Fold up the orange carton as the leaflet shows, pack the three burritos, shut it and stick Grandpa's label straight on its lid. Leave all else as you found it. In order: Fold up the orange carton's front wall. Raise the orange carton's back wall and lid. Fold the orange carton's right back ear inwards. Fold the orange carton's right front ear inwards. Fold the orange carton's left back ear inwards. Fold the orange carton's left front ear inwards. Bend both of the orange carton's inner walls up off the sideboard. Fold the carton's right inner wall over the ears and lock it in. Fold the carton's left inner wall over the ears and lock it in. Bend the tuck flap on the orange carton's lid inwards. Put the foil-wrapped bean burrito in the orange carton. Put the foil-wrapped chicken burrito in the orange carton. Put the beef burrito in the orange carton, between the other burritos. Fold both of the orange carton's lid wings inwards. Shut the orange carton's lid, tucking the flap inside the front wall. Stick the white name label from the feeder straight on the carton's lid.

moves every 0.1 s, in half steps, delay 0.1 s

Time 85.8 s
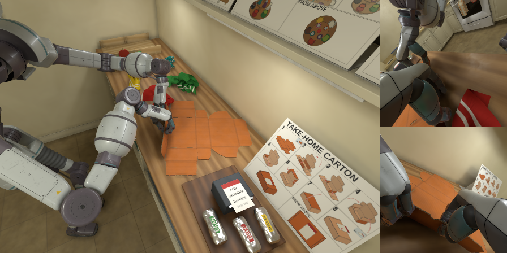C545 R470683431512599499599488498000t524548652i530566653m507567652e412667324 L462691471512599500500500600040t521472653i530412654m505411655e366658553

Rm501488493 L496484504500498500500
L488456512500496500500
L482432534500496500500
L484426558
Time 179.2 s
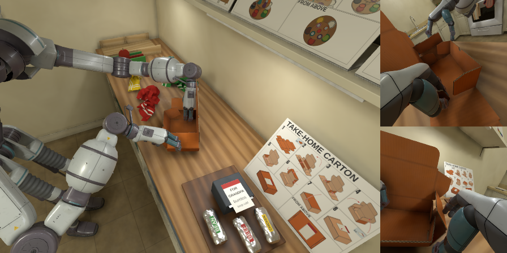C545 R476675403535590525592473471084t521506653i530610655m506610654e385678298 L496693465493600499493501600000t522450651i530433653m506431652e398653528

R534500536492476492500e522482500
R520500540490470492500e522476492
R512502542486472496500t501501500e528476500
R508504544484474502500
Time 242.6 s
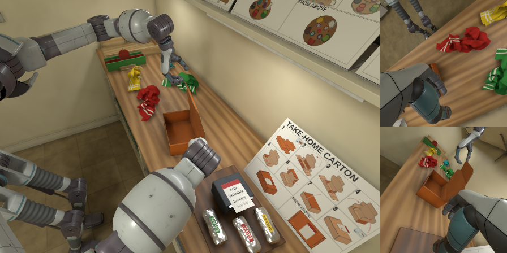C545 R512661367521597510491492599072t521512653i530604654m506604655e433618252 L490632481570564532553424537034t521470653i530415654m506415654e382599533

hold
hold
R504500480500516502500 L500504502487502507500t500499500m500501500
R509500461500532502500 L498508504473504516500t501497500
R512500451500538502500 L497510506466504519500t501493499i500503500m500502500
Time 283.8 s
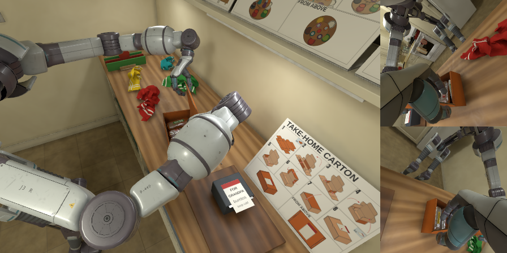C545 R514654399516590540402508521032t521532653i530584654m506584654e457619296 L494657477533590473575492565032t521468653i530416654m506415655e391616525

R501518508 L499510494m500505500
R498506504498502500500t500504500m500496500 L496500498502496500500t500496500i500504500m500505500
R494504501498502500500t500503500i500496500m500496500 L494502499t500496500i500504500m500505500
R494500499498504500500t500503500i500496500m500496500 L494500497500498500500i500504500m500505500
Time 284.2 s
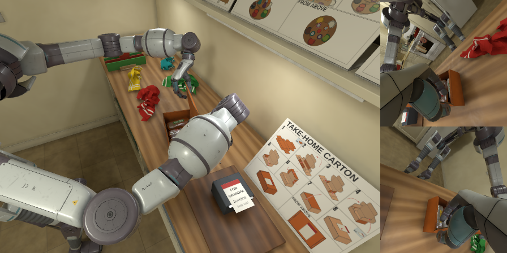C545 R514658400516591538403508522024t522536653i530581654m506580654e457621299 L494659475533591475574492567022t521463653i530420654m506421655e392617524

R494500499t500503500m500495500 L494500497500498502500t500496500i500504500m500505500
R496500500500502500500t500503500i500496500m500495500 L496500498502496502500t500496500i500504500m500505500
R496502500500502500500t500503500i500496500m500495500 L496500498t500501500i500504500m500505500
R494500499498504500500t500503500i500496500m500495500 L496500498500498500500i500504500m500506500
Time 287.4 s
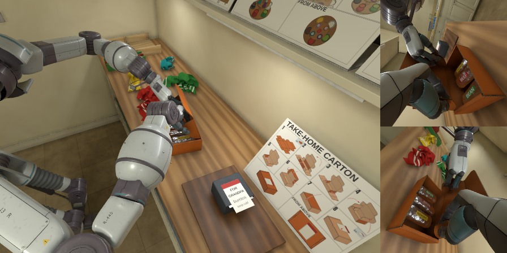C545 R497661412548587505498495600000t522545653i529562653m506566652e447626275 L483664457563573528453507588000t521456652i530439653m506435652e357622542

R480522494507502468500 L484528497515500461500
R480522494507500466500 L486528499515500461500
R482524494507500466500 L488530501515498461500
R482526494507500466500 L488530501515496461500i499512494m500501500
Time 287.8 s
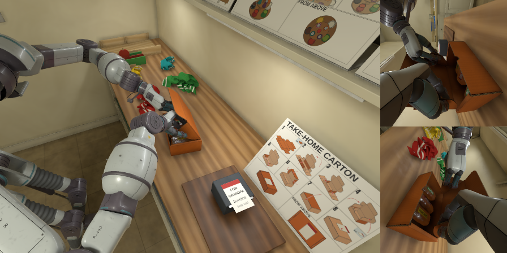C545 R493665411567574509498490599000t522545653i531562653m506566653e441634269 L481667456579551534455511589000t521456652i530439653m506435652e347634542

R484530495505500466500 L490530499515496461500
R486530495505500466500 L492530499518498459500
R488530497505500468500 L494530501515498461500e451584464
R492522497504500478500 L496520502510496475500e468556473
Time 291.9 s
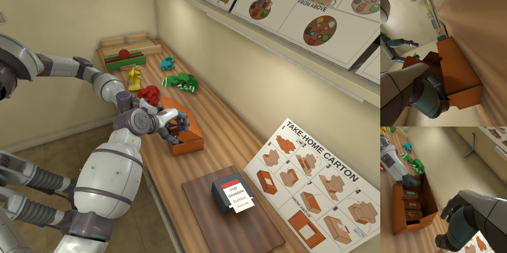C545 R490645392542591507544473586042t521526653i530589654m506589654e433628255 L478673455590517540457515589000t521456653i531439653m506433654e334658534

R524454530506528527500
R519458536506528525500
R512466543506530523500 Li492514493m500503499
R505476555502534518500e549486582
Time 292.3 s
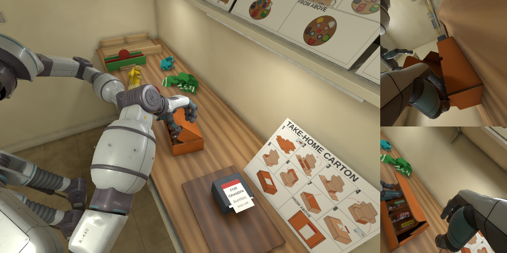C545 R494636398524597505564480574042t521526653i530589654m506589654e443625268 L478673455590517540457515589000t523456653i537441652m506434653e334658533

R499484564501536514500e548486592
R492494574499536512500e546490602 Lt506480493
R485502577499536512500e541496608
R483506579499536512500e537496612
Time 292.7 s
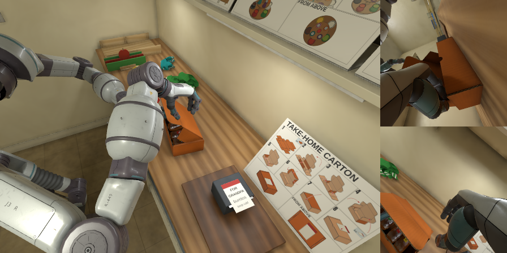C545 R494632410512599502583488555042t521526653i530589654m506589654e453623287 L478673455590517540457515589000t521456653i531440653m506433653e333658533

R481508577499536512500e531498611
R480510573499538514500e525496608
R475520556499530510500e513506581
R467534529500514504500
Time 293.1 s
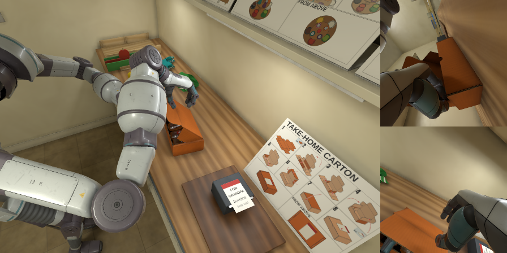C545 R489634425502600500595498531042t521526653i530589654m506589654e459623309 L478673455590517540457515589000t521456653i531440653m506433653e334658533

R461548505500504500500
R462554493 Lt508480494i498515492
R470556493
R482562496 Lt508486496i499509495m500501500
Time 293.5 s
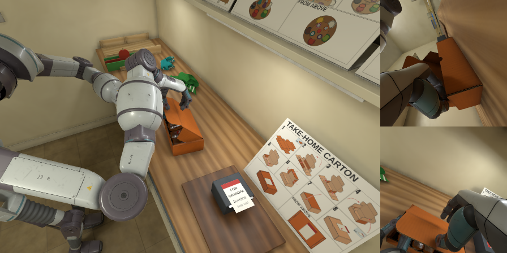C545 R482642429500600501597500524041t521527653i530589654m506589654e458628313 L478674456590517540457515589000t521456653i530440653m506434653e333658534

R494560499501500494500t500497500i500502500m500502500e489526483 Lt507486496i502507497m500500501
R502552500504500480500t500496500
R504534500506500476500t500496500 Lt503486495i501509496m500500499
R502520500 Lt502486496m500501499
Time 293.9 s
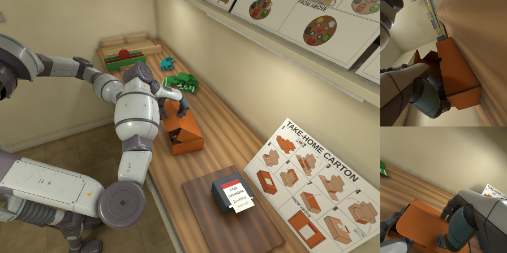C545 R481653428506600501597494524044t521526653i530590654m506591654e456634310 L478674456590517540457515589000t525457653i529439653m506433654e333658533

R502516500501500494500t501499501 Lt501484495i500511495m500502499
Lt501482494i499513494m500503499
Lt501480493i499514493m500504498
R502514500 Lt501486495i499510495m500502498
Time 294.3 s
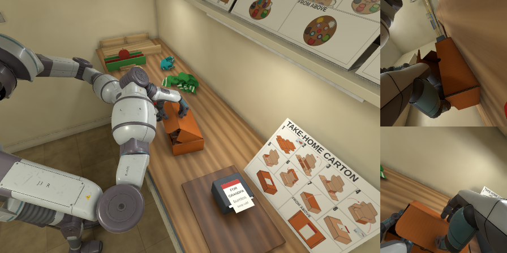C545 R481654429511599503596488524047t520523653i530591654m506591654e456635309 L478674456590515540458514590000t525457653i530439653m506433654e333659533

Rt502501501 Lt500496499i499503499m500501500
Lt500501500i498499500m500499500
Rt503502500 Li500499500
Rt503502500 Lt500501500i500499500m500498500
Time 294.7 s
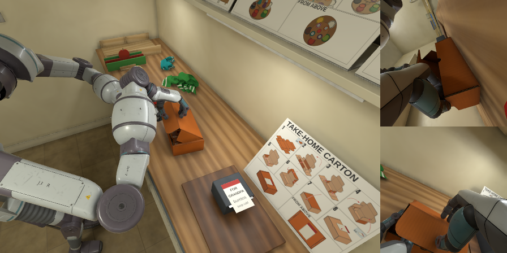C545 R481653428511599503596489524047t520524654i530591654m506591654e456635309 L478674456590515540458514590002t525458653i530439653m506433654e333659533

L500496500i500499500m500498500
Rt503502500 Lt500503500i500497500m500495500
Lt499505499i500490500m500491500
Rt503503500 Lt498503500i500487501m500490501
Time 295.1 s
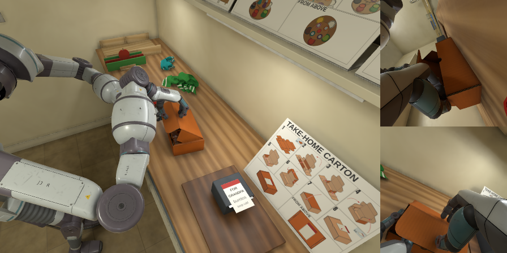C545 R481653429511599503596489524047t521524653i530591654m506591654e456635309 L478674456591514540458514590005t525459654i530436653m506431654e333659533

Lt497501500i500490501m499491501
Lt497498500
hold
Rt504502500 L492498495
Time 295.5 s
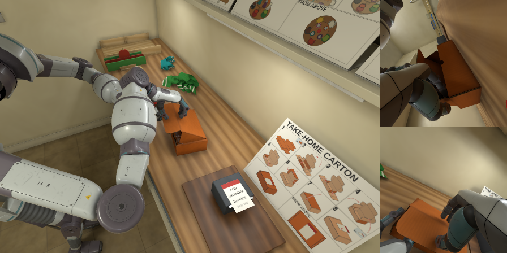C545 R481654428511599503596488524046t521525653i530591654m506591654e456635309 L478673456590515540458514590019t522462653i530424654m506421654e333659533

L469496489m500500501
L445494483
Rt504505500 L431492490m500501500
Rt504506500 L433492512t500503500i499496500m500498499
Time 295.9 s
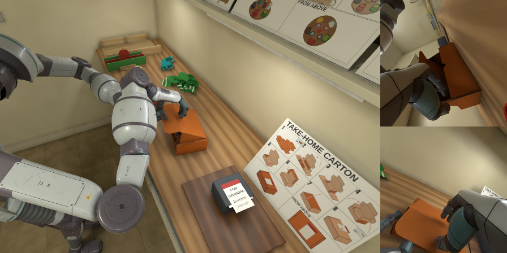C545 R481654428511599503596489524048t521522653i530591654m506591654e456635309 L473673454590515540458514589018t521460653i530424654m506421655e330658534

Rt504507500 L445492552496502504500t500507500i499493500m499493499
L465492577493502507500t500510500i500490500m499489499e438422541
Rt499504500 L483492561488502519500t500512500i500489500m499486499e472412542
L495488532483502531500t500512500i500489500m499485499
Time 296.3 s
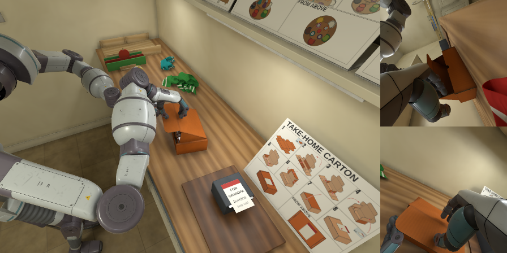C545 R481654429511599503596488524042t527528653i530591654m506591654e456635309 L462671462590518540457514589030t521466653i530418654m506414654e317648540

Rt496499500 L503488514483502537500t500512500i500489501m499483500
Rt497497501 L503488510483502539500t500511500i500489501m499482500
Rt497495501 L501488510481502538500t500511500i500488500m499481499
Rt498494501 L501486510481502539500t500510500i500490500m499483499
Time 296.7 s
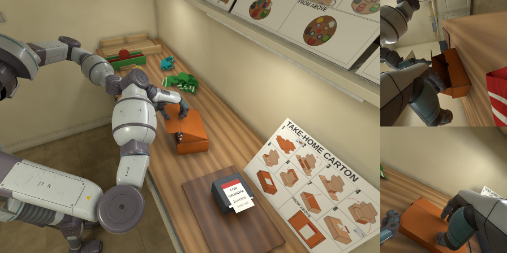C545 R481655428512599503596487524040t523531653i530591654m506591654e455636309 L461670467584542536456513589059t521480653i530404655m506398653e320631547

Rt498495500 L503486510482502541500
Rt499496500 L503488510482502541500m500493500
L505488510482502541500m500501501
L505490510483502539500m501510502
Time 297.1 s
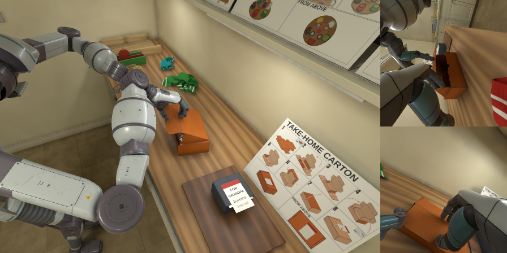C545 R481655429513599503596487524045t521525654i530591654m506591654e455636309 L460667469569566528453512588081t521490653i530394655m505382652e325619549

L507488511483502539500m501511502
L507492513483502539500m501509501
L511490511483502539500
Rt501500499 L519496514483502539500
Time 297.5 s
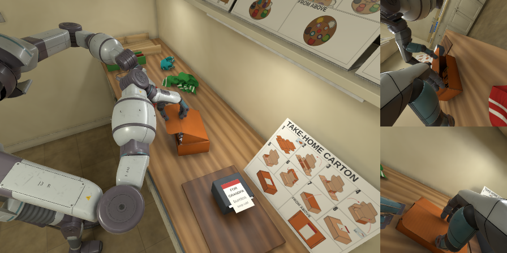C545 R481655429513599503596487524046t520524654i530591654m506591654e455636309 L460666471549585518452510587077t521490653i530394655m506392654e331614550

L548500528485504537500
L579508543489504533500
L600514549491506531500e613516469
L608520547493506530500e624514460
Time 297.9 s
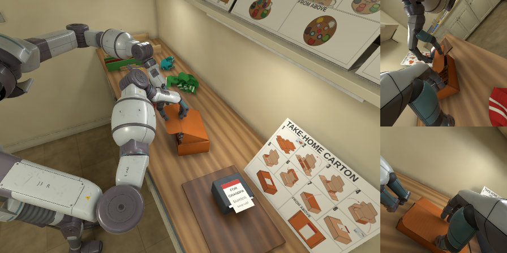C545 R481655428513599503596487524046t521524653i530591654m506591654e455636309 L468666476527596507452507587076t521490653i530394655m506394654e344615547

L613522542493506530500e631514449
L610526529494506528500e638516437
Rt501501501 L606530499496504524500e634514429
L601534468498504518500e627512422
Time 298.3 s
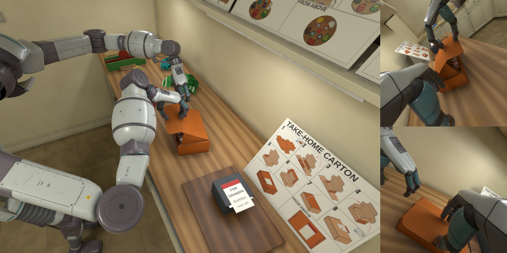C545 R481655429513599503596487524046t521524653i530591654m506591654e455635309 L490670484506600500456503590076t521490653i530394655m506394654e371619537

Rt501501501 L590532437501504514500e611510419
Rt501501500 L575528418501502508500e593510424
L558526405502502504500e574510432
Rt500501500 L545530397502504502500i500496500e561514439
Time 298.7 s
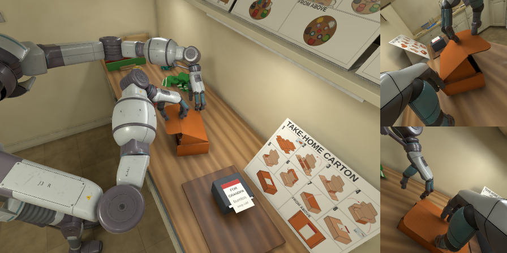C545 R481655429513599503596487524046t522525654i530591654m506591654e455635309 L508676473494600497458500591075t521490653i530397655m506394654e394621521

L537530393502504500500i500495500e553514442
L531526390502504498500i501494500e547510448
L519524393502506498500i501493500
L502526406
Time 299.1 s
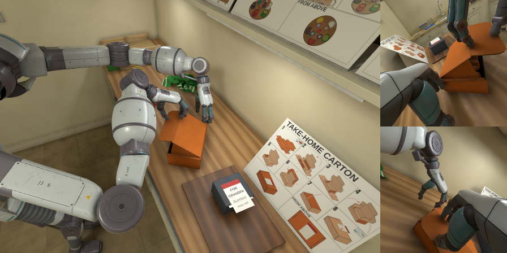C545 R481655429513599503596487524045t522526654i530591654m506591654e455635309 L516680452493600497461500592075t521490653i529397655m506394654e406623509

L479528436i501495499
L467522467
Rt500499499 L473512492
Li501499500
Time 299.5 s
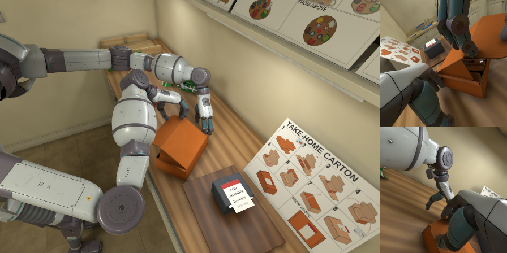C545 R481655428512599503596487524045t522526654i530591654m506591654e455635308 L514685438493600498463499593077t521490653i529392654m506394654e408626506

hold
L500502498500502500500i501501501
L500502498
Li501501500
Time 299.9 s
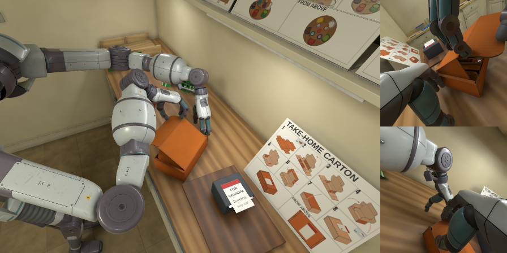C545 R481655429513599503596487524046t522525653i530591654m506591654e455635309 L513685438493600498463500593077t521490653i530391654m506394654e406627507

R498494498 Li501501500
R495470488t499500501 L501500508500500500500
R491450469 L503500514
R483458438e495478445 L502500518498500500500i500501500
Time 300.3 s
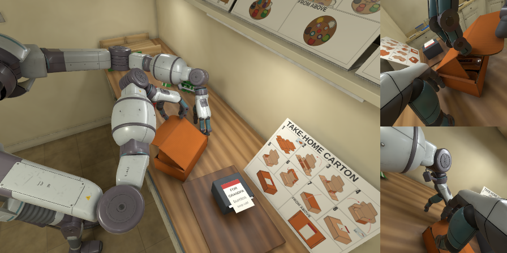C545 R481653428513599503596487524046t522525653i530591654m506591654e456635308 L513685439493600498463500593077t521490653i531393655m506394654e406627507

R475482412e483488414 L502500518i499501500
R473496395e473494397 L502498518498500502500
R473502391e465498393 L501498516498500502500
R475500393e459492392 L497498514496500502500
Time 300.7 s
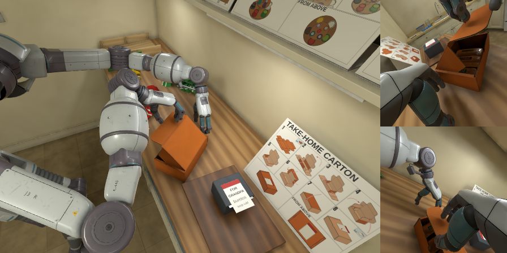C545 R476647412513599503596486524046t522525654i530591654m506591654e453632293 L513685442493600496463501593076t521490653i530394655m506394654e406627507

R475504393t498500499e451490389 L489502513494500501500
R481512392e441490387 L481502512490500503500
R489522393502496502500t496500499e424490373 L475502510490500503500
R501536396508490499500e402488359 L475504508490500503500
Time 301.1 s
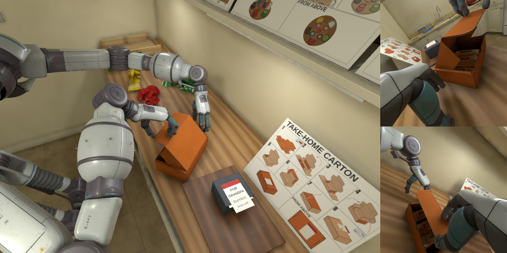C545 R471648390513599504596486524046t523525653i530591654m506591654e443630270 L511685445492599491463505593076t521490653i530394655m506394654e403629510

R509544398516486497500t499500500e376480351 L477502508490498505500
R516554403520484498500t501500500e364468356 L477504510490498505500
R522560410520484498500e366454374 L475500510490500503500
R525570420520484496500 L473506510488500505500
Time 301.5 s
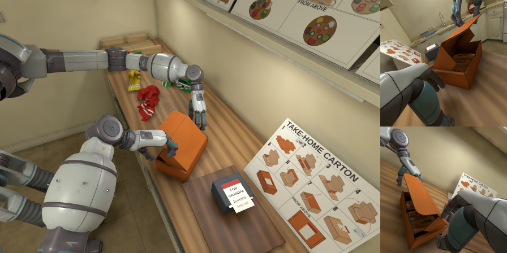C545 R473656370514598514594482531046t520525653i530591654m506591654e419626241 L506685446489598484462511592076t521490653i530394655m506394654e399631513

R526574432520486496500 L475504510488500505500
R522578458514490497500 L475506510490500505500
R519578484 L475504510490500505500e479508516
R516578505 L477504510488500503500e479508516
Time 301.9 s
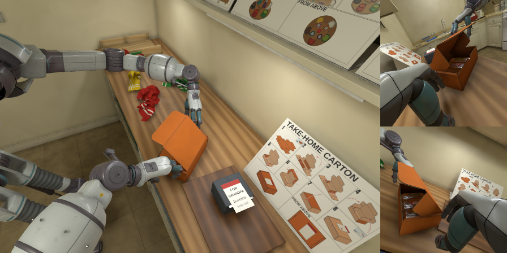C545 R477670356514595527590476537046t521525653i530591654m506591654e400619226 L500686448487596476462517591076t521490653i530394655m506394654e394635516

R513572511 L477504510490500503500
R507546507 L483502507494500503500
hold
hold
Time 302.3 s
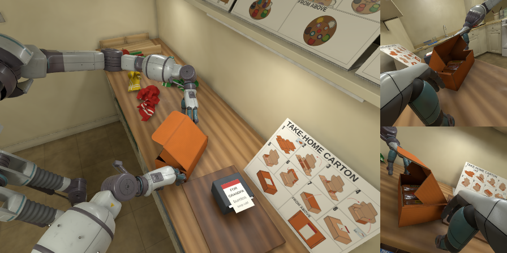C545 R480684358514595528590476537046t521525653i530591654m506591654e401625228 L496687450485594470461522589076t521490653i530394655m506394654e390636519

hold
R506500504 L497502492
R513500509500500502500 L493502483498500500500
R517500511 L490502479498500498500
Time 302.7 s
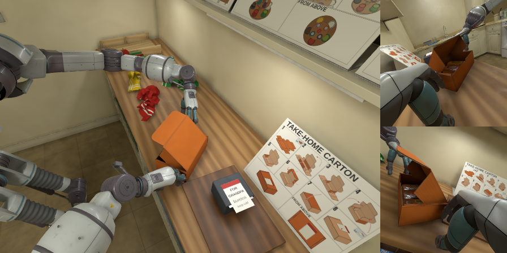C545 R480684358514595528590476537046t521525653i530591654m506591654e401626228 L495686449484594470461522589076t521490653i530394655m506394654e390636519

R517500509 L489500483498498498500
R519500514502500502500 L482500498500492498500
R522500520501500506500 L475500512500488500500
R526498526501500506500e530510523 L470502522498486498500
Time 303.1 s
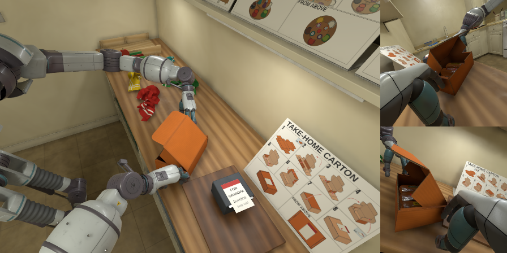C545 R484684360513595528590477537045t521525653i530590654m506591654e404628230 L493686446486594469459523588076t521490653i530394655m506394654e387637521

R528500528501500506500 L470502522498484498500
R526500528501500506500i500502501 L472502522498484498500
R524500526501500506500 L472500518500486500500i500498500
R526498526501500506500i500502501 L473500516500486500500
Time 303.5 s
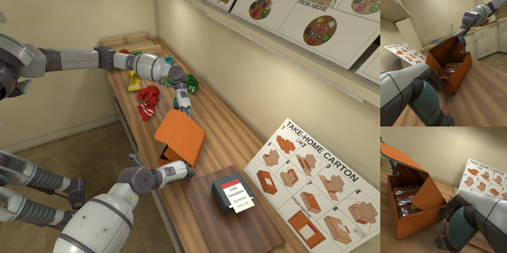C545 R489684366508595529591481537045t521525653i530590654m506591654e410630235 L487687450491594467450524583076t521490653i530395655m506394654e376637528

R528498528501500506500 L473500516498484498500
R526500530502500504500 L471502516498484498500i501498500
R524500530502500504500 L471500516500484498500e455486528
R524498530499500506500 L473500514500486498500e458482527
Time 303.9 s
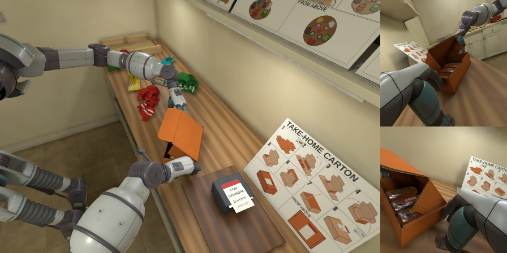C545 R495684371504595531592484536046t521525653i529591655m506591654e416634241 L481687453495594466441525577076t521490653i529394655m506394654e367636534

R524498530499498506500 L475500514500486498500
R524500530499500506500 L475500512498484500500
R523500532499500506500i501501499 L473500510498484500500
R523498532499500506500e531504535 L473500510500486498500
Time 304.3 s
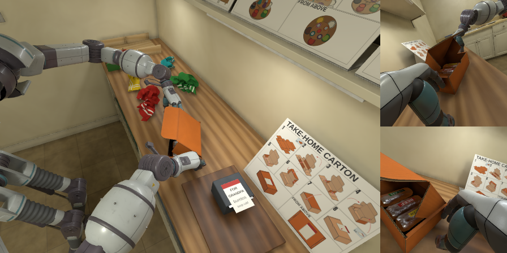C545 R499683377500595531592488536046t521525653i529591655m506591654e422636247 L476687456500594466433525570076t521490653i530393655m506394654e358633539

R523498532499500506500e531502535 L473500510500486498500
R523498534499500506500 L475502508500484498500i500500499
R521500534497500506500 L475504508500484500500
R521498536497500506500 L477500506500486498500i500501500
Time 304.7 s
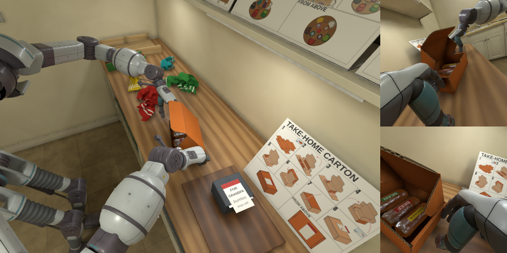C545 R504683384495595531593493536046t521525653i530592654m506591654e428638254 L471687458505594467426526562077t521490653i530393655m506394654e349630543

R521498532 L477498508500486498500
R517500509500500502500 L483500515
R509500487i500500501 L488500521
R506500482500500500500 L494500518
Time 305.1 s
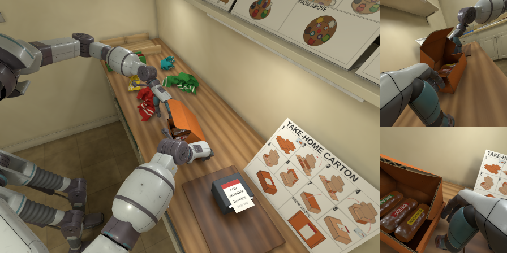C545 R508683390492595530593496537046t521525653i530592654m506591654e433639261 L466687460509594467421526555076t521490653i530394654m506394654e343627545

hold
hold
hold
R500500500
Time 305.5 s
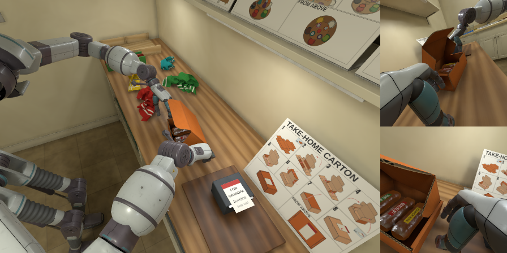C545 R509683387492595530593496537046t521525653i530592655m506591654e432638260 L466687462509594467421527555076t521490653i530394655m506394654e341626545

hold
R500482496 L517488511
R503448490 L547468532502502500500
R503420488e509462489 L573460540508508501500e559494487
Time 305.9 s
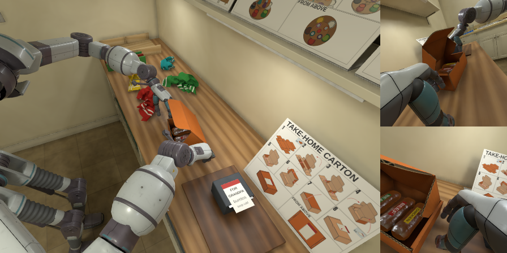C545 R508682387492595530593496537046t521525653i530592655m506591654e432638259 L467686463509594467421526555076t521490653i530394655m506394654e342627545

R499414490e509458489 L583470535520518502500e588492477
R497416492e509462491 L588480526526526502500e605494467
R497416490e509464493 L590484522528528502500e612492459
R493414493 L589486518530528503500e614486454
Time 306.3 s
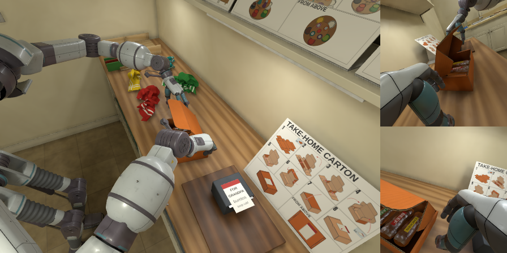C545 R508665385493595530593496536046t521525653i530592655m506591654e434630257 L483680471505597477428519566076t521490653i530394655m506394654e358626541

R488412497 L585486511530528503500e611482449
R488414501 L587490495526528502500e614482439
R487416507 L589498473518528504500e617490426
R486428519494502499500 L589504449509526507500e618494412
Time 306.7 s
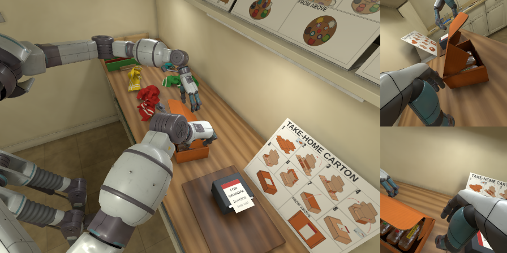C545 R506647384493595530593496537046t521525653i530592655m506591654e436623257 L501678474500600495443504582076t521490653i530394655m506394654e381623530

R487450533484506499500 L581508427503524508500e613498401
R486468549476508496500 L566514409499522506500e596502404
R485474559472510494500 L554514402500516502500e577502416
R482480565472510494500i500499499 L539516397500508502500e558504429
